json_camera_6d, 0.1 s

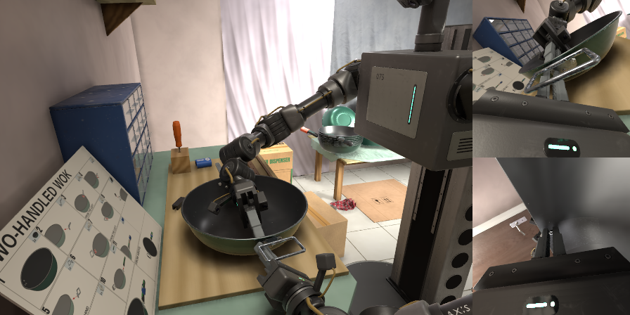R 50 171 626, 23 60 -77, 15 76 63, 7. L 55 193 603, -42 -39 82, 67 48 57, 7. Base. Camera 475, -5 -93 -36
{"right": {"position": [0.050, 0.171, 0.626], "rotation": [-0.962, 0.263, -0.081, 0.154, 0.759, 0.632], "gripper": 0.007}, "left": {"position": [0.055, 0.193, 0.603], "rotation": [0.614, -0.787, -0.057, 0.668, 0.481, 0.567], "gripper": 0.007}, "base": [0.000, 0.000, 0.000]}

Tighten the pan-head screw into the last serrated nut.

{"right": {"position": [0.051, 0.171, 0.626], "rotation": [-0.962, 0.263, -0.081, 0.154, 0.759, 0.633], "gripper": 0.022}, "left": {"position": [0.056, 0.193, 0.604], "rotation": [0.618, -0.784, -0.056, 0.665, 0.484, 0.569], "gripper": 0.022}, "base": [0.000, 0.000, 0.000]}
